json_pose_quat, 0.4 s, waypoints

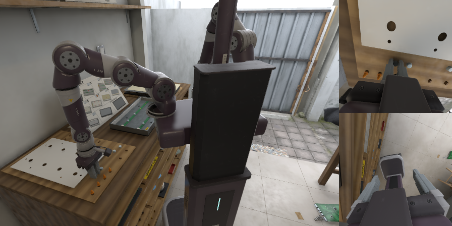R 334 -103 153, 0 0 -100, 0 -100 0, 94. L -9 501 25, 0 -1 -100, 87 -49 1, 15. Base. Camera -607 278 637, 85 -16 -50, -19 -98 -1
{"right": {"position": [0.334, -0.103, 0.153], "rotation": [0.001, 1.000, 0.000, -0.001], "gripper": 0.094}, "left": {"position": [-0.009, 0.501, 0.025], "rotation": [0.005, 0.863, 0.504, -0.001], "gripper": 0.015}, "base": [0.000, 0.000, 0.000]}

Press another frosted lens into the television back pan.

{"right": {"position": [0.333, -0.103, 0.153], "rotation": [0.000, 1.000, 0.000, -0.001]}, "left": {"position": [0.024, 0.480, 0.077], "rotation": [0.004, 0.863, 0.504, -0.001], "gripper": 0.000}}
